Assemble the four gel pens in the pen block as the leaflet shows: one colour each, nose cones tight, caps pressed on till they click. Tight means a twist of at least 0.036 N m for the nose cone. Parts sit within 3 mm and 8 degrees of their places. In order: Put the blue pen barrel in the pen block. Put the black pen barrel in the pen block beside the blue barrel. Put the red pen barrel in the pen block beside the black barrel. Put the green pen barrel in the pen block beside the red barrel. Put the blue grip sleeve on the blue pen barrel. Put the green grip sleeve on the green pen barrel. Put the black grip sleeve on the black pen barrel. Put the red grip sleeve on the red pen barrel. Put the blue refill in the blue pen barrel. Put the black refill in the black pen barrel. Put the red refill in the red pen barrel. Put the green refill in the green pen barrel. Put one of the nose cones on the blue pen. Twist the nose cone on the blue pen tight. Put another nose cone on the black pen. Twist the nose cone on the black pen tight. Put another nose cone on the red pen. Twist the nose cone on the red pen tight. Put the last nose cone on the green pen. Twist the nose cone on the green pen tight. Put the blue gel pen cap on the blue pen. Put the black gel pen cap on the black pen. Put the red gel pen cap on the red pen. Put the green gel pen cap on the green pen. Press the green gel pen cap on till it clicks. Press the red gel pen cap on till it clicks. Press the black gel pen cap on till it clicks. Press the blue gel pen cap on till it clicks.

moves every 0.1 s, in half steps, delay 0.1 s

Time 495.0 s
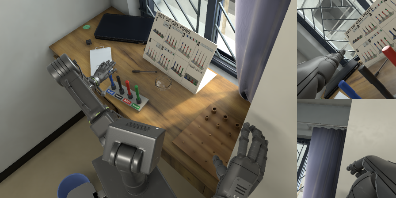C555 R525633312510542590558424529081t513490603i518589604m503590605r489590602l476588586e481676211 L420786485520588543462547421022t547413562i522379581m504375591r485378582l466397572e402691420

hold
Lm500497496
hold
L502500499m500501500
Lm500497497
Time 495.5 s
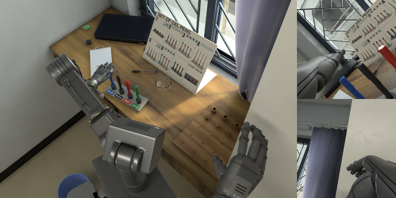C555 R525633312510542590558424529081t513490603i518589604m503590605r489590602l476588586e481676211 L418786482520588542462547420023t547413562i522379581m504375590r485378582l466397572e402690419

hold
Lm500496495
Lm500500499
hold
Lm500501500
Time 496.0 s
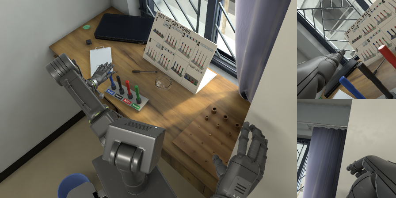C555 R525633312510542590558424529081t513490603i518589604m503590605r489590602l476588586e481676211 L418786482520588542462547420023t547413562i522379581m504374590r485378582l466397572e402690419

Lm500496495
Lm500496495
hold
Lm500497496
hold
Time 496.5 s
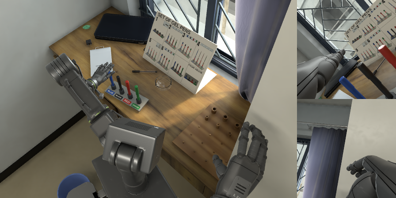C555 R525633312510542590558424529081t513490603i518589604m503590605r489590602l476588586e481676211 L419786482520588542462547420023t547413562i522379581m504374590r485378582l466397572e402690419

hold
hold
hold
hold
hold
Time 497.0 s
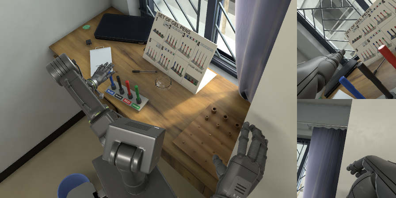C555 R525633312510542590558424529081t513490603i518589604m503590605r489590602l476588586e481676211 L419786482520588542462547420023t547413562i522379581m504374589r485378582l466397572e402690419

done
